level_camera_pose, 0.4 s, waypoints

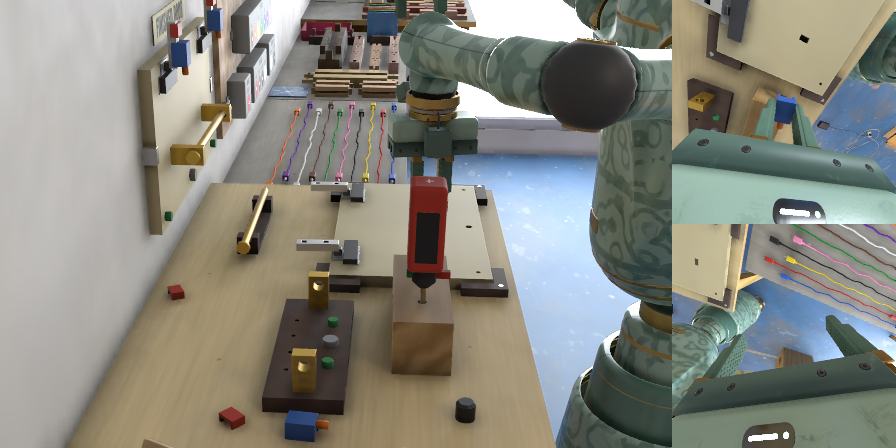R 155 312 1767, 1 100 -1, -51 1 86, 110. L 128 460 1193, 1 100 -1, 99 -1 11, 23. Base. Camera 593, 0 38 92, 100 0 0
R539578692501600499449501586110 L532615548501600499599499511023 B500500500

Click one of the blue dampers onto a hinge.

L515617562500600500562500579017
